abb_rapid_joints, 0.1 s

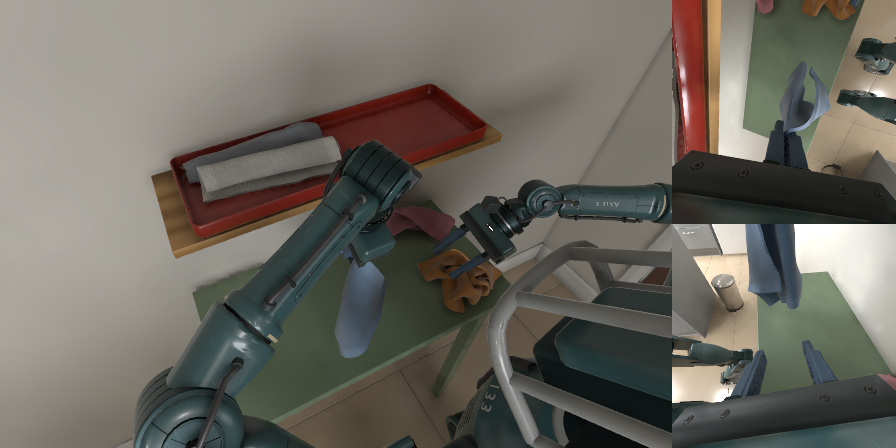R joints 121 64 -111 125 -47 42 -50, 383 -90 187, 11 79 -61, 98 0 18, 50. L joints 145 36 -100 100 122 -97 -26, 391 135 351, 31 0 -95, -95 0 -31, 3. Torso joints 250. Base. Camera 53 316 836, 60 -29 -75, -44 -90 -1
T_ROB_R: MoveAbsJ [120.7,63.9,-110.9,124.9,-46.7,41.7,-50.3], vmax, fine, tool0;
T_ROB_R: g_MoveTo 50.5;
T_ROB_L: MoveAbsJ [145.1,35.7,-99.5,100.1,121.8,-97.3,-26.2], vmax, fine, tool0;
T_ROB_L: g_MoveTo 3.0;
Set_torso [249.6];
Set_base [0.0,0.0,0.0];

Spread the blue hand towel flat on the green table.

T_ROB_L: MoveAbsJ [145.1,35.7,-99.5,100.1,121.8,-97.3,-26.3], vmax, fine, tool0;
T_ROB_L: g_MoveTo 3.5;
Set_base [0.0,0.3,0.0];
